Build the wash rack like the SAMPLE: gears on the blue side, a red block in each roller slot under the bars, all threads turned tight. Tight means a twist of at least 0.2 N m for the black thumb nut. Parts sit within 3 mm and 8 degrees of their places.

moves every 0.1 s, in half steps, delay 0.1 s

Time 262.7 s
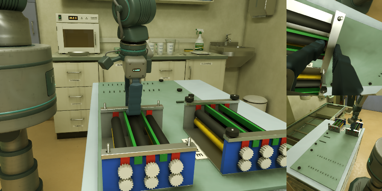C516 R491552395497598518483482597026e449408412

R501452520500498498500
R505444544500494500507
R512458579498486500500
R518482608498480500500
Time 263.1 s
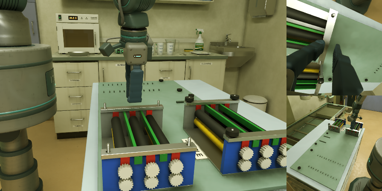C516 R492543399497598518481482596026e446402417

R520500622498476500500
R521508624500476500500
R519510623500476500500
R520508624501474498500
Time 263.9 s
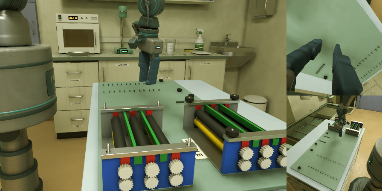C516 R501545450492599512448485584033e454401447

R522508623501476498500
R521510624501476498500
R519510623501476498500
R520510621501474498500
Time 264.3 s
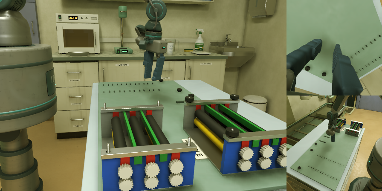C516 R506547476490599510434486574033e458405463

R523508622500474497500
R521508621500476497500
R520508622501476499500
R520510620502476499500
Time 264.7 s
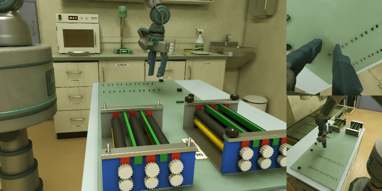C516 R511549502490599507421487560033e459411479

R520510622502476499500
R521508621500476497500
R521508620501474497500
R522510620501474497500
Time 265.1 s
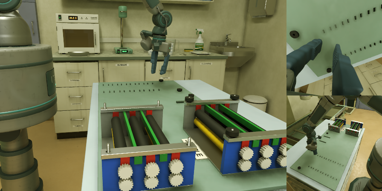C516 R516552528489599505411488545033e460422494

R521512618502476499500
R519514614502476499500
R516524597501480497500
R514534576501484497500
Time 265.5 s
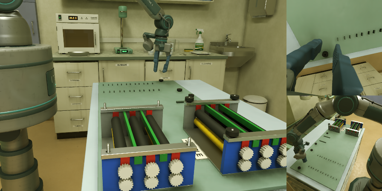C516 R521555554489599502404489527033e461439508

R509534543
R504528515504496499500
R501514502
hold
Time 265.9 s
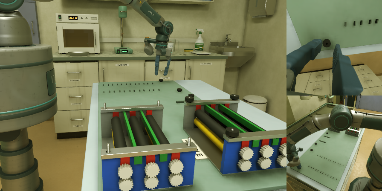C516 R523562565489599501403489520033e461454514

hold
hold
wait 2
R498496494
R498496492
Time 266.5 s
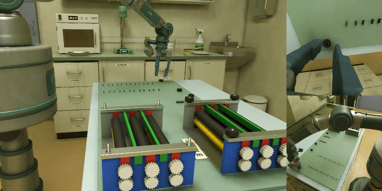C516 R523563565490599502402489519033e461454514

R498496494
hold
hold
R499504498
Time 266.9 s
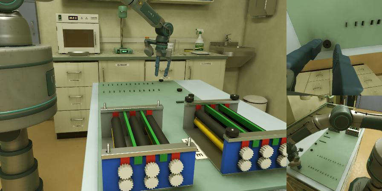C516 R523563565490599502402489519033e461454514

R502512499500502500500
R502524499
R501530498499502498500
R499526498
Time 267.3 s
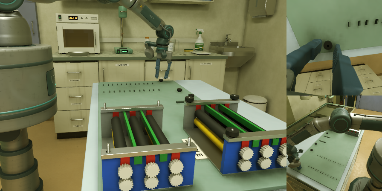C516 R524567565489599502403489520033e462458514

R499516498
R501508496
R503502495
hold
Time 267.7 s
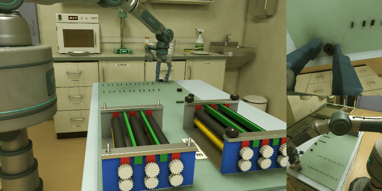C516 R525571565490600502403490521033e462462514

hold
R498496499500500500467
hold
R497496497
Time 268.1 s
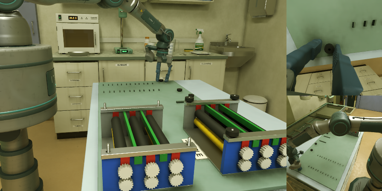C516 R525571565490599502403490521032e462463514

hold
hold
hold
hold
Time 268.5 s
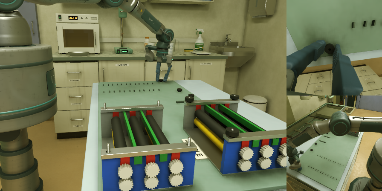C516 R525571565490599502403490521024e462462514

hold
hold
R497484497
R496468493
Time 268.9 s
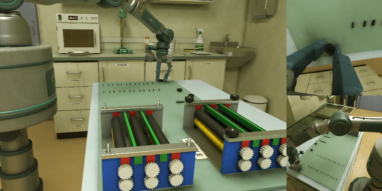C516 R525571565490599502403490521024e462462514

R492452471500498500500
R489444443500496500500
R482450410500492500500
R477464386500490502500
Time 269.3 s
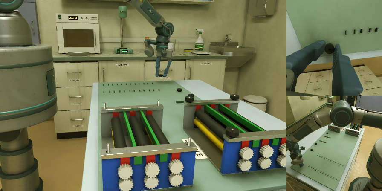C516 R523562557491600502402490519024e462449511

R475476374500488502500
R474482373498488500500
R473484373498488500500
R475482374498488500500
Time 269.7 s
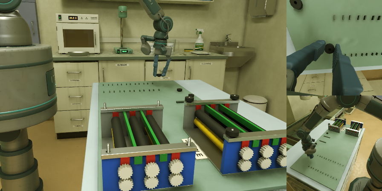C516 R518557531490600502401490510024e462429499

R476482374498488502500
R474484372498488502500
R475484372498490500500
R476482374498490500500
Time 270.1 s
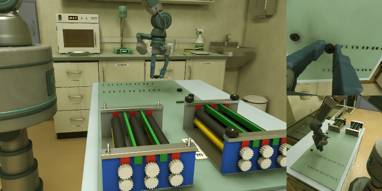C516 R513554504490599501401490501024e461417485

R476482373498488500500
R476484373498488500500
R476484374498488500500
R474484374498488502500
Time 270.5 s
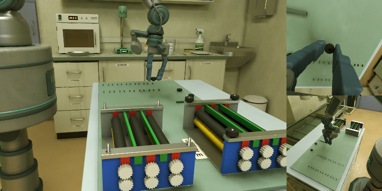C516 R507550477490599500401490493024e460408470

R475484373498488502500
R476484373496488500500
R476482374496488500500
R475482375498488500500
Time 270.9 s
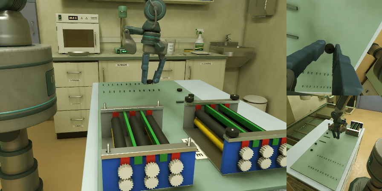C516 R502547451490599499402490484024e457403455

R476482374498488500500
R477484374498488500500
R476482375498488502500
R474482375498490502500
